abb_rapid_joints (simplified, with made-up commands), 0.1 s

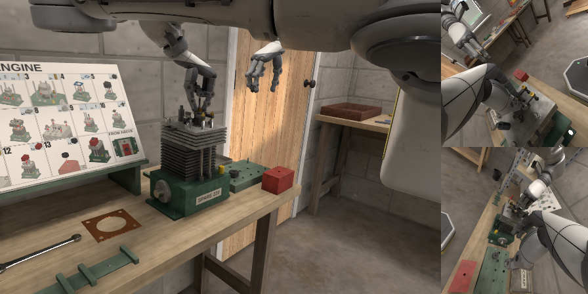R joints 85 85 -75 116 123 -54 -32, 572 -266 342, 0 1 -100, 27 96 1, 61, tips 12 12 134, 25 90 136, 7 90 136, -11 44 72. L joints 85 38 -66 90 117 -69 -46, 613 -27 295, 0 0 -100, 36 93 0, 2, tips 16 -36 134, 17 -62 136, 7 -47 80, -11 -43 71. Torso joints 697. Base. Camera 42 512 422, 64 -71 -29, -73 -68 6
T_ROB_R: MoveAbsJ [85.2,84.7,-75.4,115.8,122.7,-53.7,-32.2], v10, fine, tool0;
T_ROB_R: g_MoveTo 61.2;
T_ROB_R: Set_thumb [12.3,12.4,134.2];
T_ROB_R: Set_index [25.5,89.7,135.6];
T_ROB_R: Set_middle [7.2,89.8,135.5];
T_ROB_R: Set_ring [-10.8,43.6,71.7];
T_ROB_L: MoveAbsJ [84.5,38.2,-66.1,90.5,116.9,-68.8,-46.0], v10, fine, tool0;
T_ROB_L: g_MoveTo 2.4;
T_ROB_L: Set_thumb [16.1,-35.9,134.3];
T_ROB_L: Set_index [17.2,-62.4,135.7];
T_ROB_L: Set_middle [7.1,-46.6,79.9];
T_ROB_L: Set_ring [-10.6,-43.1,70.8];
Set_torso [696.7];
Set_base [0.0,0.0,0.0];

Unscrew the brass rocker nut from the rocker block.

T_ROB_R: MoveAbsJ [85.2,84.7,-75.4,115.9,122.7,-53.7,-32.1], v10, fine, tool0;
T_ROB_R: g_MoveTo 61.5;
T_ROB_R: Set_thumb [12.4,12.1,134.2];
T_ROB_R: Set_index [25.5,89.8,135.6];
T_ROB_R: Set_ring [-10.8,43.6,71.8];
T_ROB_L: MoveAbsJ [85.9,43.1,-71.2,99.8,107.7,-56.6,-23.3], v400, fine, tool0;
T_ROB_L: g_MoveTo 0.0;
T_ROB_L: Set_thumb [17.1,-47.9,130.3];
T_ROB_L: Set_index [19.2,-51.4,131.7];
T_ROB_L: Set_middle [7.1,-46.6,75.9];
T_ROB_L: Set_ring [-10.6,-43.1,68.0];
Set_base [0.0,-0.1,0.0];
